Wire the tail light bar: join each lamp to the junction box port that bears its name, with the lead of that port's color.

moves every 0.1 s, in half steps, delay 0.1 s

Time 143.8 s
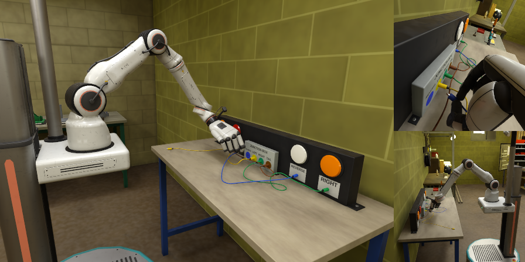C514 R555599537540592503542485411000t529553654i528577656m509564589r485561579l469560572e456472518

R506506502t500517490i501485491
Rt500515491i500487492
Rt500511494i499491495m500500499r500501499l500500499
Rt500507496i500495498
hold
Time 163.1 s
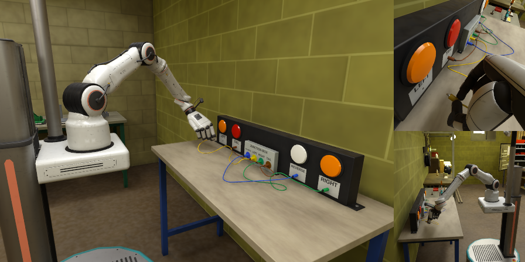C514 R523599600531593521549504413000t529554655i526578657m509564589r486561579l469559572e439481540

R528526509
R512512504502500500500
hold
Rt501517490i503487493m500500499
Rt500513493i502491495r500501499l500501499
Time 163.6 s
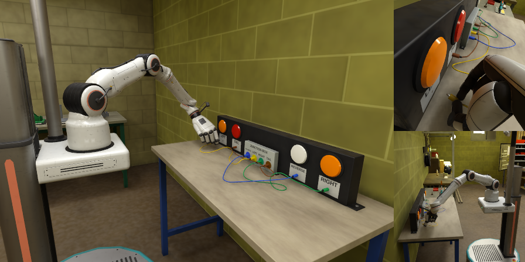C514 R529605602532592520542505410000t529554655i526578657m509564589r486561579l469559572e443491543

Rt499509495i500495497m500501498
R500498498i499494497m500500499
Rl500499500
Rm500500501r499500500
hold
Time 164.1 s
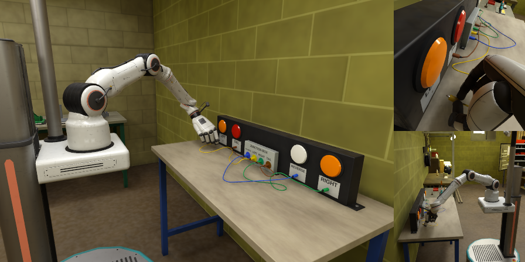C514 R529605602532592521543505410000t527554655i526579657m509564588r486562579l468559571e443491543

hold
R506498502500498500500
R520498509500496502500
R528500513500494502500
R526498511500494502500
R516498506t501511494i502492496l501500501
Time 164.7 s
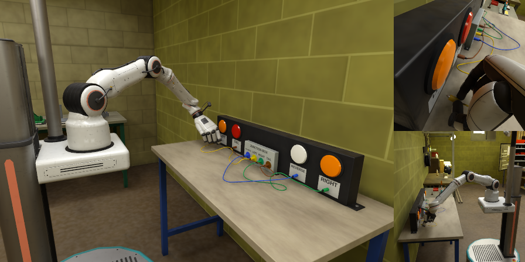C514 R533605605530593521546505411000t527554655i526579657m509565588r485562579l468559571e445495543

R508496502500498500500t500509495i501493497
hold
hold
hold
hold
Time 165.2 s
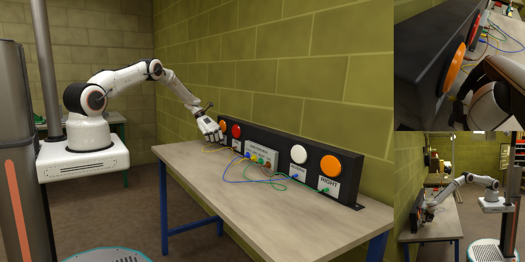C514 R535605606530593521547505412000t527554655i526579657m509565588r485562579l468559572e446496543

R500498498500502500500
R502498500
R504498502502502500500
R504496500502502498500
R502494498
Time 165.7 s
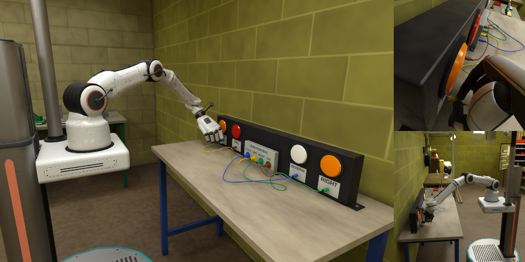C514 R536605606530593521545506411000t526554655i526579657m509565588r485562579l468559572e446498543

R500494498502500496500
hold
R500496500502500496500
R502494500
R502494498502500496500
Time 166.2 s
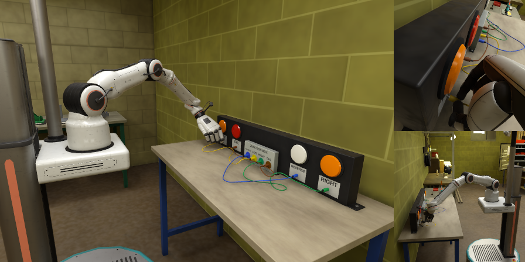C514 R536604606533592522545505411000t526554655i526579657m509565588r485562579l468559572e446497543

R502494498502500496500i501492496
R500494498502500496500t501511494i502490495
R500494498502500496500t501513493i502488494
R502494500t502515492i503487493
R502494500502502498500t502516490i503485491
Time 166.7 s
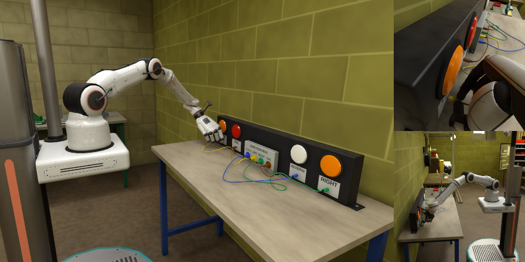C514 R536604606536590523545505411000t525554655i526579657m509565588r485562579l468559572e445495543

R504494500504500498500t502518489i503483490
R506494502502500498500
R510494504
R508492510t506517490i494483488
R508494512
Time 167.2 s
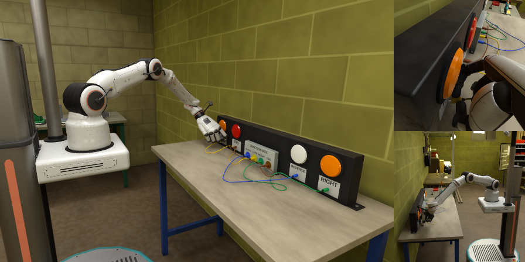C514 R538603607537590524544505410000t520556653i535579658m509565588r485562579l468559572e445496543

R510498508500498500500
Rt508517491i503482490
hold
hold
hold
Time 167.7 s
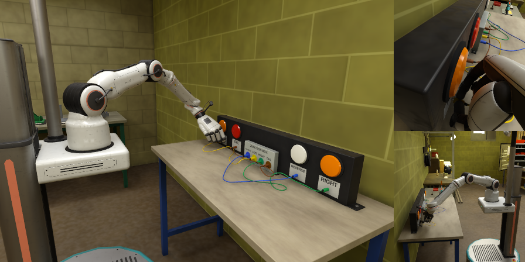C514 R539604607537590524545505411000t524554654i528579657m509565588r485562579l468559572e446498544

hold
R500496500
R498498498
R496498496
R496498496
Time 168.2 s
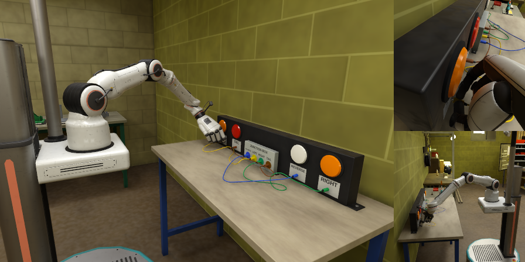C514 R538604607537590524545505411000t525554654i528579657m509565588r485562579l468559572e445497543

R498498496t504515492i500487492l501500500
Rt503510495i499491495m500500499r500500499l501501499
Rt503509495i500493496
Ri501494497
Rm500500501l500499501
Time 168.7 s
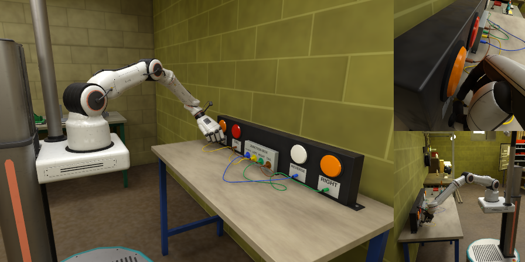C514 R538604607537590524545505411000t527553655i526579657m509565588r485562578l468560571e445497543

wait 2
R500496496498496504500
R500496496496490506500
R500496496496490508500
R500496496496492508500
R504494498498494504500
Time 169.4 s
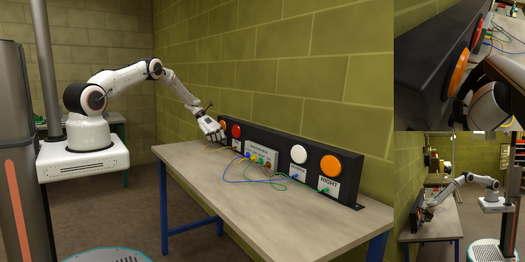C514 R538604607531592524550505413000t527553655i526579657m509565589r485562579l468559572e446495542

R506496502
R508496504
R510496504
R510496504t501511495i502492496r500500501l501500500
R510496504t501513494i502490495
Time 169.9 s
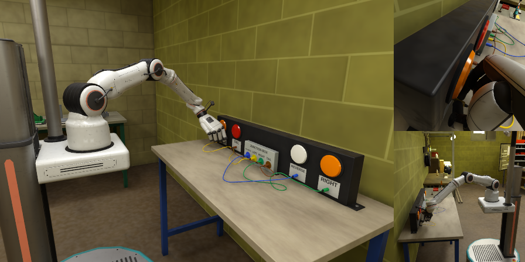C514 R540603608530592524551505414000t527553655i526579657m509565589r485562579l468559572e447497543

Rt501514492i502488493
R504494502t502516491i502486492
Rt503518490i503484491
hold
R504496500
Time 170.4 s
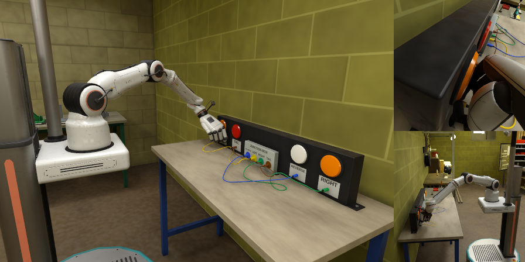C514 R540603608530592524551505414000t526554655i526579657m509565589r486562580l468559572e447498543

R502496498
R498498496t502514492i502487493
Rt501505498i501496498
Rt500499500i500501500
hold
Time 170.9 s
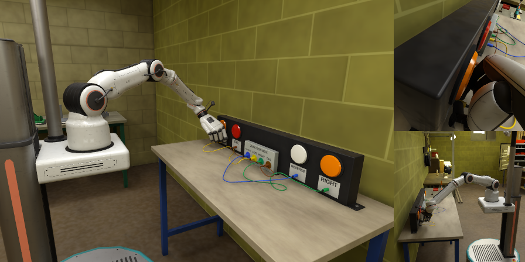C514 R540603608530592524551505414000t526553655i526579657m509565589r486562580l468559572e447497543

Rt500498500i500502500
Rt500497500i500503500
Rt500496500i499503500
Rt499498500i499503500m500499503r500499502l500499502
Rm500498509r500500505
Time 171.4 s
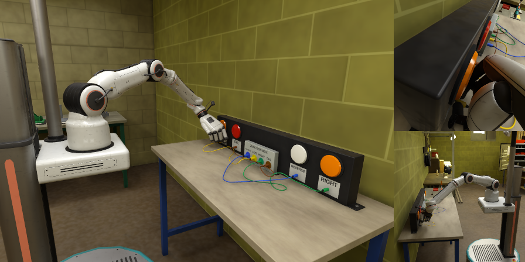C514 R540604608530592524551505414002t526550655i526582657m509565589r486562580l468559572e447497543

R494498494502504498500m500497510r500499506l501497507
R486500492502506496500m500498510r501495506l501499504
R482502491504506494500m499500507r500497507l502498508
R482502491504506494500m500500503r500500505
R486502490502506494500m500500503r499501505l501499506
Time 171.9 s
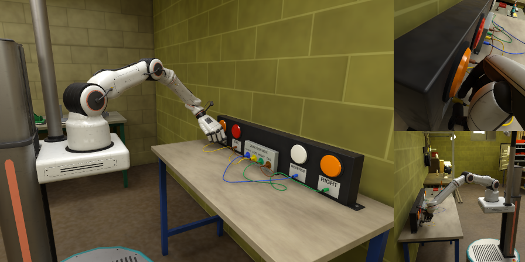C514 R538604607534591525548506412002t525549655i525585657m509561602r486557589l469556580e445495543

R488502492502506496500m500500503r500500503
hold
Rr500499501
hold
Rt500505500i501494500
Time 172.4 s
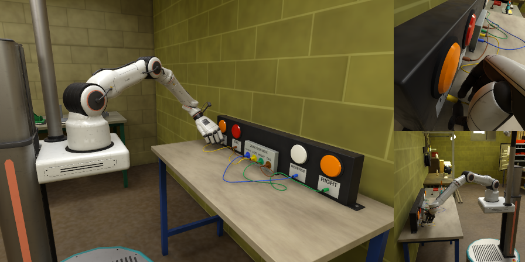C514 R536605606537590524545505411002t525549655i525585657m509561605r486557594l470555585e445494543

R498498498
Ri501494500
Rt499503500
Rt500503498i501495497m500501499r500500499l501500499
Rt501507496i502492495m500499495r500500496l501500496
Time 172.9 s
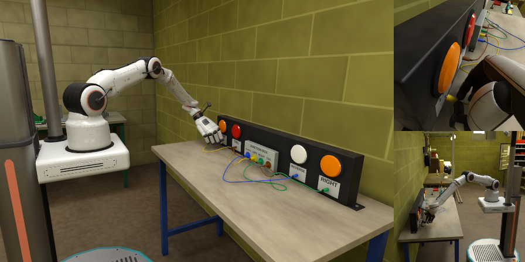C514 R536605606537590524545505411000t524554655i526579657m509561605r486557593l470555585e445494543

Ri501492495
R502496498t501508496i501491496m500500495r500500496l501501496
R504496500i501492497m500500495r500500496l501501496
R506496502i501491496r500501496
R508496504t502511495i502489495m500500496r500501496l500501497
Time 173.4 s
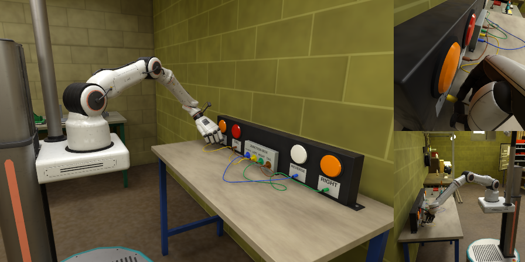C514 R536605606537590524545505411000t524554655i526577656m509561597r486557587l470556579e445495543

R512494506t502513493i502487493m500500496r500501496l500501497
R514494508t503515492i503486492m500500496r500501496l500501497
R516492510t503517491i503484491m500501496r500501496l500501497
R518492511t504518490i503482490l500501497
R516494512i502482490m500502498r499502498l500501498
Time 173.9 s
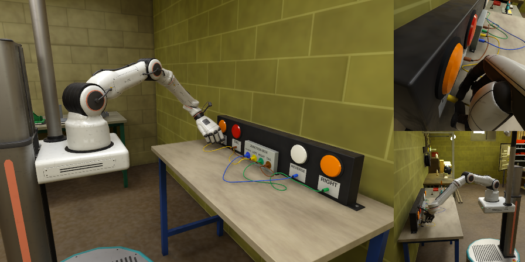C514 R537605607537590524545505411000t521555654i530578657m509562591r486559581l469558573e445497544

R514492512m500502498l500501499
R514494510r499502499
hold
R512496510
hold
hold
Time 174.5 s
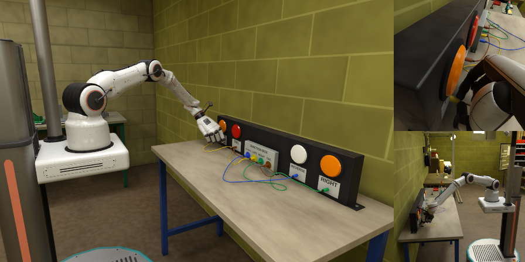C514 R538605607537590524544505411000t518555654i527578657m509564589r485561580l469559572e446498544

R504496502
R498498496
R498498496t507512494i501487493m500499504r500499502l501499502
Rt506502498i500498497m500499508r500498508l501498503
Rt505496500i499505500m500497512l501497510
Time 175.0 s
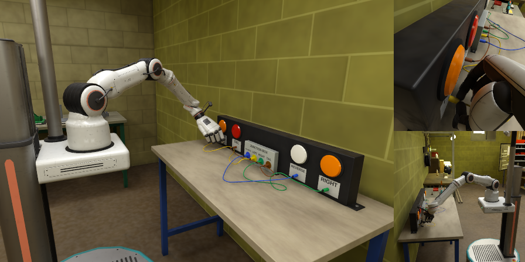C514 R538604607537590524545505411000t520554654i526578656m509563593r486559583l469558574e445496543

Rt505495500i499507500m500499507r500498511
Rt504495501i498507501r500499507l501499506
Rt502497501i499503501m500500503r500499504l500500503
Rt500499500m499500503r500500502
R496496496t500498500i500502500m499500503r500500501l500499502
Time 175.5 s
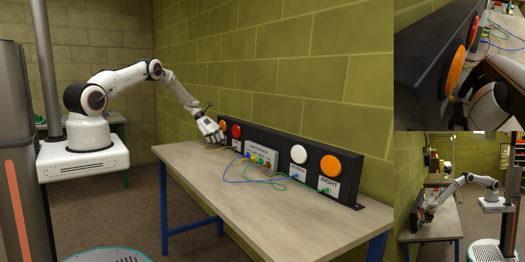C514 R538605607537590524545505411003t525548655i525585657m509561602r486557593l469556584e445496543

R488488492t499496500i499504499m500501503
R478476487i500503499
R463462481l501500500
R455458475
R459466477
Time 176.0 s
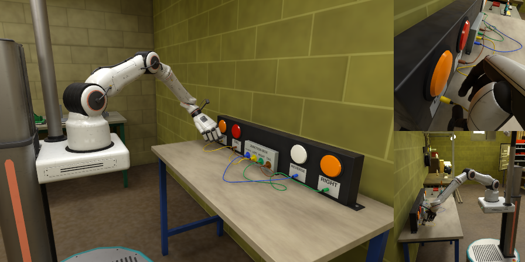C514 R530598603537589525546506411009t524544655i525589656m509562605r486557594l470555585e441485541

R469476481
R486488488
R496496496
hold
hold
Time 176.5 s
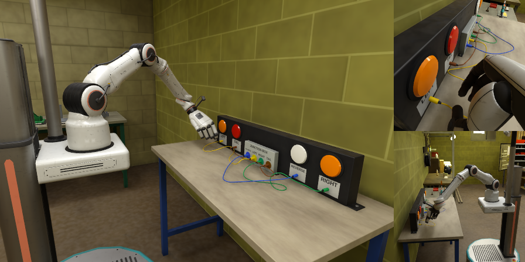C514 R526595601537590524545505411010t524544655i525589656m509562605r486557594l470555585e439481539

R512508504t500504500i500498500
R526520511t500505500i500495500
R537532517
R541534519t501504498i501497498m500500499r500500499l500500499
R530530513t500499500i500499500m500500501r501500500l500501500
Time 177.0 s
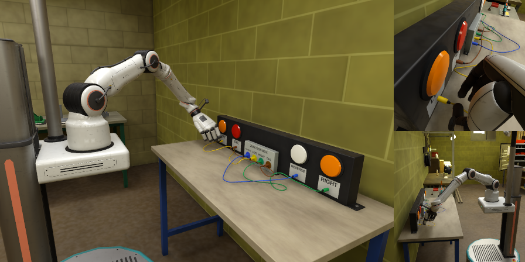C514 R534602605537590524545505411002t524549654i525584656m509562605r486557594l470555585e443491542

R518520507502500498500t500501499i500497499m499500500r500500499l500500499
R508508502t501506497i501492497m500500496r500500496l501501497
Rt500501500i500499500m499500500r499500500l501500500
Ri500502502m500500502l500500501
R500498498t499496502i499501502
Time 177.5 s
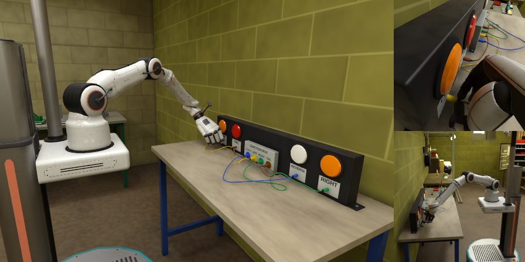C514 R536605606537590524545505411000t525551653i526582656m509562604r486557593l470556584e445495543

Ri500496501r500500501
hold
Ri500495500
Ri501495500
Rt500503500i500498499
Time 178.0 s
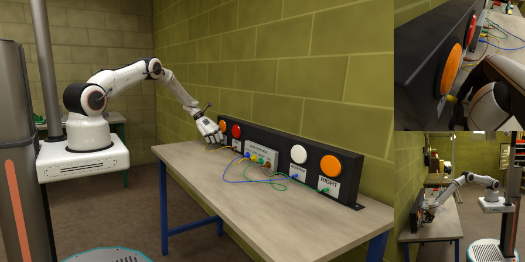C514 R536605606537590524545505411000t524549654i526578657m509561605r486557594l469556584e445495543

Rt501509497i501494496m500500497r500500497l501500498
Rt502515494i502489492m500499495r500500496l501501496
Rt502516493i503486492r500500496
R500496500t501512495i502488494m500500495r500500496l501501496
Rm500500495r500501496l501501497
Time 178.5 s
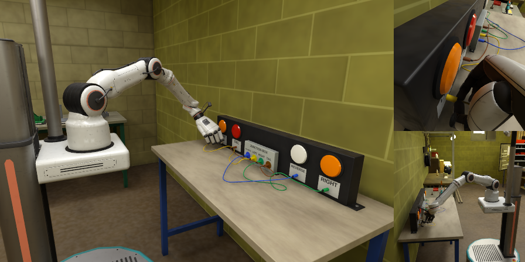C514 R536605606537590524545505411000t525554654i527576655m509561600r486557589l470557580e445495543

Rt502514493i503486493r500501496l501501497
Rt502517492i503484491m500500496r500501496l500501497
R502498502t502517491m500500496r500501496l500501497
R506494506t502517491i501482490m500500496r500501496l500501497
R506494506m500501496r500501496l500501497
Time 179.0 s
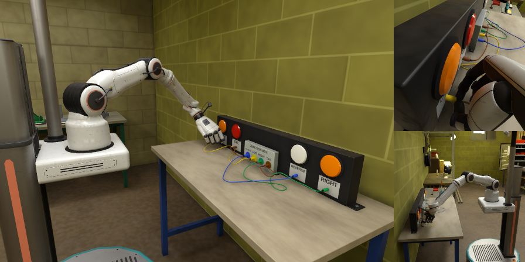C514 R536605606537590524545505411000t524555654i527576656m509561593r486558583l469559575e445496543

R508494506
R508494506m500502498r499502498l500501498
R510494508
R512494510
hold
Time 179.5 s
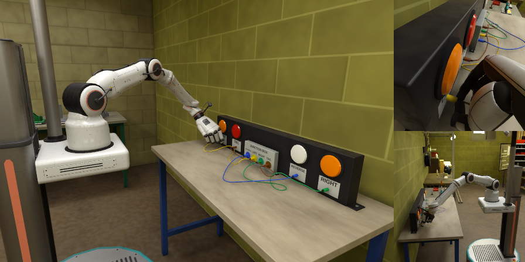C514 R537605606538590524544505410000t523555654i526576656m509563590r485560580l469560572e445497544

R514494510
hold
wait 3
R506496504
R498498496m500501499r500501499
R498498496t503512493i503489493m500500503r500500502l501499502
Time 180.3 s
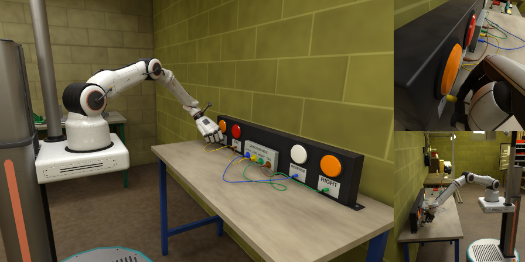C514 R537605606538589524545505411000t524555654i526575656m509563590r485560580l469560572e445495543

Rt501502498i500500498m500499510r500499505l502497507
Rt501495500i499508500m500500510r500497511l501498508
Rt500494501i498508501m499498511r500498507l500498505
Rt500494501i498508501m499500503l500499502
Rt500498501i499503501m500500503r500500503l500500502
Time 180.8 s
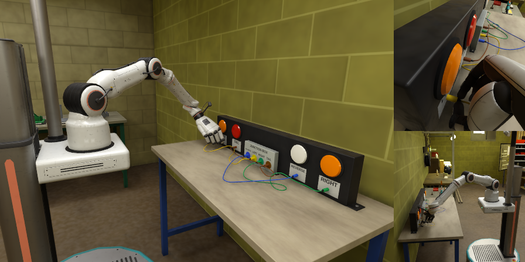C514 R537605606537589524545505411002t524550655i526584656m509562602r486558589l469557580e445495543

Rm500500503l500500502
R496496496t500498500i500501500m500500503r500500503l500500502
R488486492t500495500i500504500m500500502r500500503l501500502
R478476487m500500501l501500502
R463464479t500497500l501499501
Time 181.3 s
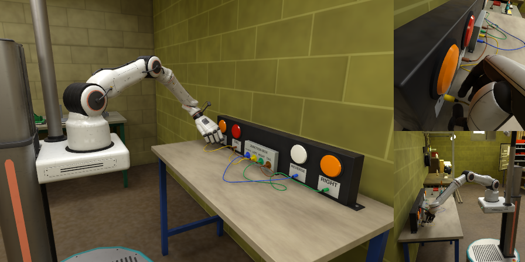C514 R534602605538589525545505411008t524545655i525588657m509562605r486557594l470557583e444491542

R453460473l500499501
R459464477
R471476483
R486488488
hold
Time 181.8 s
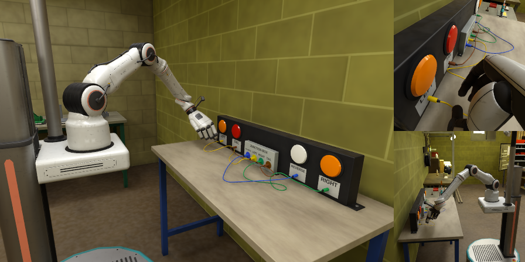C514 R525595600538589525545505411010t524544655i525589657m509562605r486557594l469556584e439479539

Rl501500500
hold
R496496496t500498500i499502500
R484490490t500492500i499508500
R469480483t499487502i498513501
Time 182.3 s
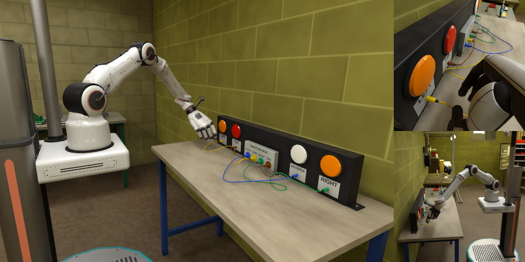C514 R524595599537590524545505411013t524542655i524592657m509562605r486557594l470556584e438478538

R453468475t496487506i497513505
R437460466t497492505i498508505
R429454460
R425452458t500499501
R429456462
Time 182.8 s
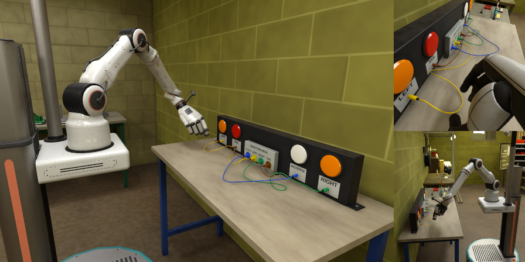C514 R507584591538589525546506411033t521529660i522605662m509562605r486557594l470556584e428463530

R437462466
R453470473
R469480483
R486492490
hold
